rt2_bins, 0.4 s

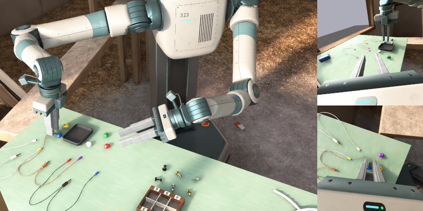R 367 -639 24, -9 -12 -99, -81 59 0, 20. L 533 -424 67, -15 -93 -32, -99 16 0, 36. Camera 1358 -577 830, -76 25 -61, 31 95 0

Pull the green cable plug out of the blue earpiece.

0 128 128 124 128 128 128 215 128 128 128 128 128 128 183
